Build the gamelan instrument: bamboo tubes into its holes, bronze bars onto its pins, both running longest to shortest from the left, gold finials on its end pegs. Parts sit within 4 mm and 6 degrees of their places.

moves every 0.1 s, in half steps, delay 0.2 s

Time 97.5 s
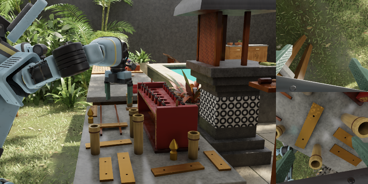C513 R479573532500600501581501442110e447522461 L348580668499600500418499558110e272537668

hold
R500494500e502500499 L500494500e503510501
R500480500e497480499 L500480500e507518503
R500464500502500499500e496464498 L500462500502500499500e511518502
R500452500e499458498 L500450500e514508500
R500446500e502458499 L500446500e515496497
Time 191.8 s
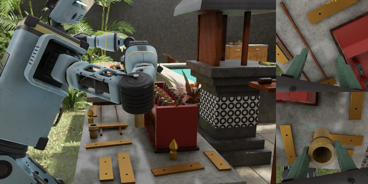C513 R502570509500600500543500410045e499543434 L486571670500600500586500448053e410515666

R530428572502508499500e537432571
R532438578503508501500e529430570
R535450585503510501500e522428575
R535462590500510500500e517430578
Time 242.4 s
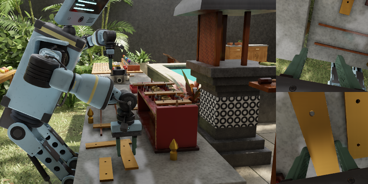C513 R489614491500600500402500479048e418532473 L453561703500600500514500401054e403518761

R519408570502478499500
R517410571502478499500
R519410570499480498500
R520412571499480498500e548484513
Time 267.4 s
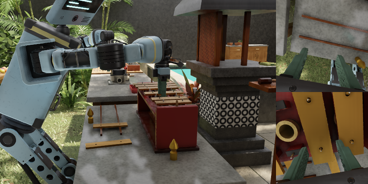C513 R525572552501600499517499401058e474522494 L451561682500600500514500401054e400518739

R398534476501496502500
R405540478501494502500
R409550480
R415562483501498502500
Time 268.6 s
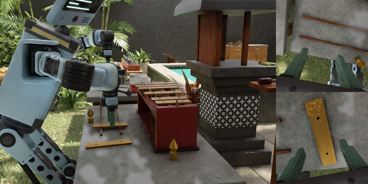C513 R468605540501600500524500403066e449536466 L451561682500600500514500401054e400518739

R487526499
R497514499
hold
hold
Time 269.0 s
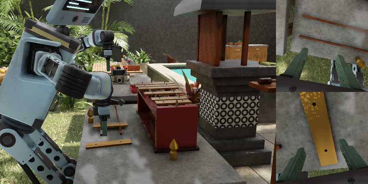C513 R461613539500600500524500403066e447540465 L451561682500600500514500401054e400518739

hold
R506508501
R511520502
R519534504500498500500
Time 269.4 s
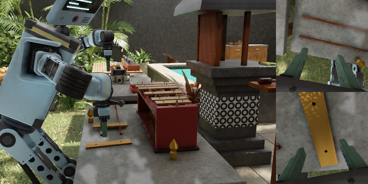C513 R461614539500600500524500403066e447540465 L451561682500600500514500401054e400518739

R525544505
R519544504e516512516
R511538502
R504528502
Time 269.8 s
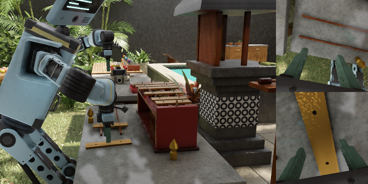C513 R465622539500600500525500403066e449543467 L451561682500600500514500401054e400518739

R500520500
R500510500
hold
R500502500
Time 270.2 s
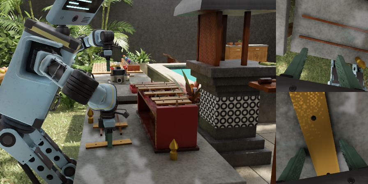C513 R466628540500600500525500403066e451545469 L451561682500600500514500401054e400518739

R500502500501500502460
R500502500501500502460
R499502503502500499460
R498502501500500500460
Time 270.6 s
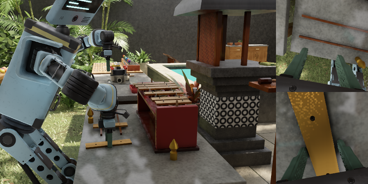C513 R466628539500600500525500403051e451545469 L451561682500600500514500401054e400518739

R498500501500500500490
R499488503500500500490
R499470503500500500490
R503438501
R502410499
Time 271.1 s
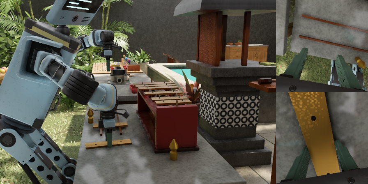C513 R466628539500600500525500403048e451545469 L451561682500600500514500401054e400518739

R501398502
R505396507e498458494
R511396512e508454502
R519396516e515454507
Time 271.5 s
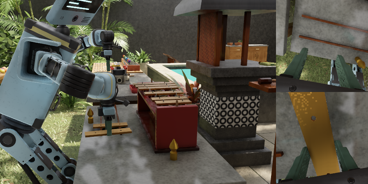C513 R466614539500600500525500403048e449539466 L451561682500600500514500401054e400518739

R527402528e529460521
R537410540500502500500e542462532
R548426552e553466548
R558438562499504498500e559470557
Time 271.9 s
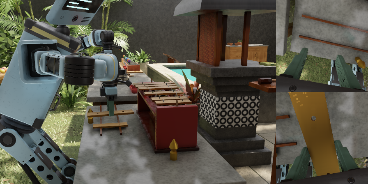C513 R469591542500600500525500403048e453529468 L451561682500600500514500401054e400518739

R562450569e559474564
R563456571502504499500e553476570
R566456571502504499500e548476574
R568462570e544480574
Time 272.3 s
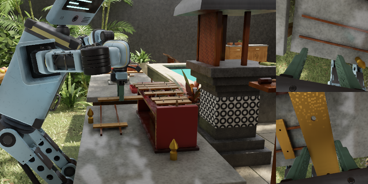C513 R480577554500600500522500403048e465523481 L451561682500600500514500401054e400518739

R569466572501504497500e540482579
R570470573e535484578
R570476573500504500500e532490585
R570482573500504500500e528492590
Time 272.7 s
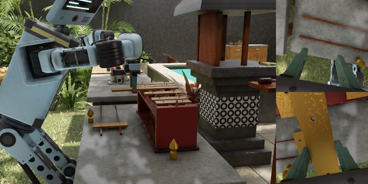C513 R496568572500600500519500402048e475519497 L451561682500600500514500401054e400518739

R571488575502504499500e523492593
R571492575501504497500e517496595
R565496567e512502591
R557502558502502499500e506502583
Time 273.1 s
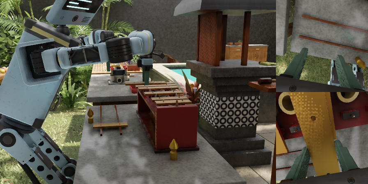C513 R512564588499600500516500401048e481517517 L451561682500600500514500401054e400518739

R539506539e503500561
R522506521499502498500
R510504508
R503498501
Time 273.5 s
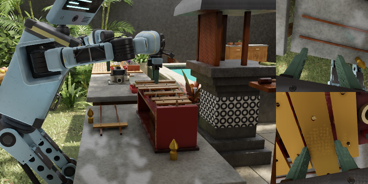C513 R523565601499600500515500401048e483518535 L451561682500600500514500401054e400518739

hold
hold
R513502501
R525510505
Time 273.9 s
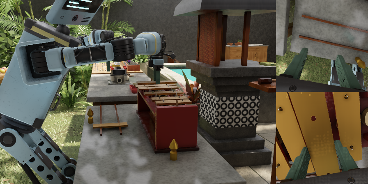C513 R525566602500600500514500401048e483518537 L451561682500600500514500401054e400518739

R525516505
R521516502
R511514502
R503514501
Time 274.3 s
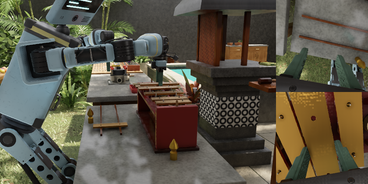C513 R528568603500600500514500401048e483520540 L451561682500600500514500401054e400518739

R497516499502500499500
R499516498
R500516500
R500514500
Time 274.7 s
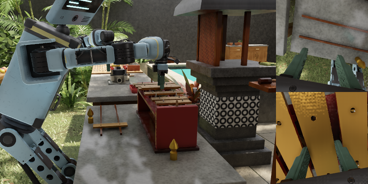C513 R530574603500600500514500401048e483523541 L451561682500600500514500401054e400518739

R498508501
hold
hold
R499500498500500500510
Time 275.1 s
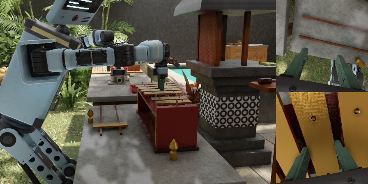C513 R531577603500600500514500401048e483525541 L451561682500600500514500401054e400518739

R499500498500500500506
hold
R500502500
R500494500
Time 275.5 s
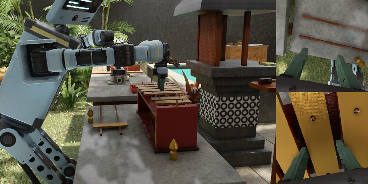C513 R530577603500600500514500401054e483525541 L451561682500600500514500401054e400518739

R500482500
R493472500
R482474498
R459482494e501484466 L500500500
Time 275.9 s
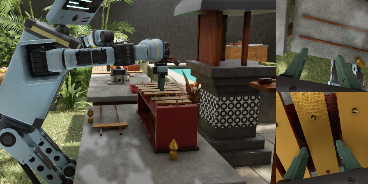C513 R530575603501600500514500401054e483524541 L451561682500600500514500401054e400518739

R431492492e501482453
R412496488500500500512
R402496488
R396500487
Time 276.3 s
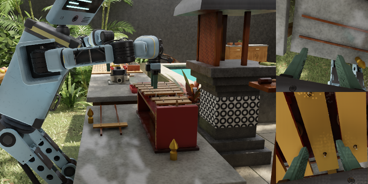C513 R519572602501600500514500401054e484521534 L451561682500600500514500401054e400518739

R396502487
R397510488499500503500e496494469
R400520489e497500478
R404534488e499514488
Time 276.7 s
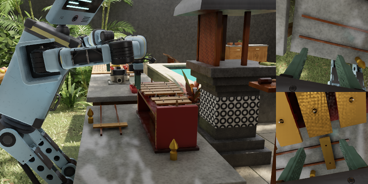C513 R497572599501600500514500401066e483520523 L451561682500600500514500401054e400518739

R413552490e501524494
R424566492
R434576492
R439582493
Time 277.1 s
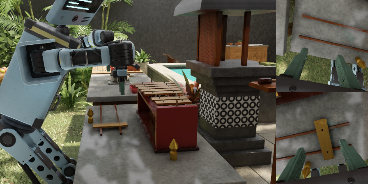C513 R477581597501600500514500401066e482522519 L451561682500600500514500401054e400518739

R445586494
R451580495
R459570497501500502500e500536510
R472554498e498528508
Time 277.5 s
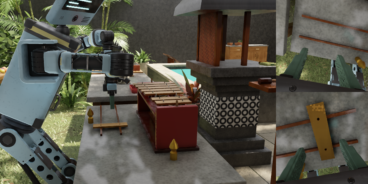C513 R464600595501600500514500401066e483533520 L451561682500600500514500401054e400518739

R486536497
R494520499
R500508500
hold
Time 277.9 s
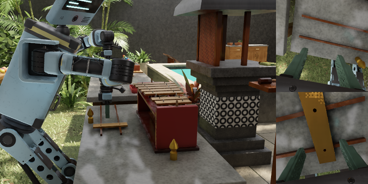C513 R459610595500600500514500401066e483540522 L451561682500600500514500401054e400518739

hold
hold
R504510499
R510520500
R515534504
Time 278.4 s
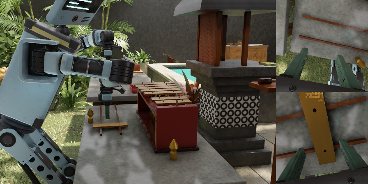C513 R459611595500600501514501401066e483540522 L451561682500600500514500401054e400518739

R518544505500502500500
R512544504
R507538503
R503528501
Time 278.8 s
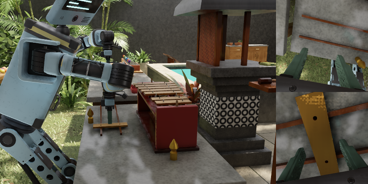C513 R463619595500600500514500401066e482545522 L451561682500600500514500401054e400518739

R500520500
R500510500
hold
hold
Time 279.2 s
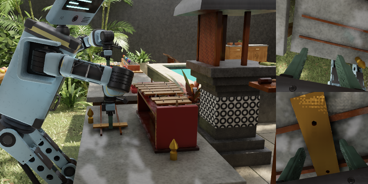C513 R463625596500600500514500401066e481549523 L451561682500600500514500401054e400518739

R500500500500500500460
R500500500500500500460
R500500500500500500460
R500500500500500500460
R500500500500500500490
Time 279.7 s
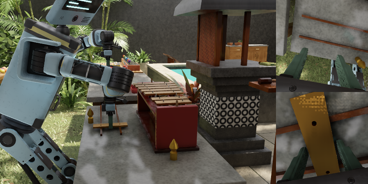C513 R463625596500600500514500401049e481549523 L451561682500600500514500401054e400518739

R500500500500500500490
R500490500500500500490
R500476500e504480502
R503448501e508462497
R504418499e507448493
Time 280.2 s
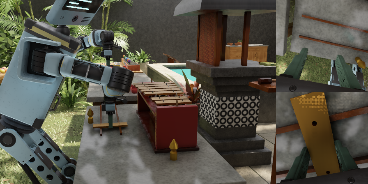C513 R463624595500600500514500401048e481549523 L451561682500600500514500401054e400518739

R509394496
R517388493
R526392489
R537394487
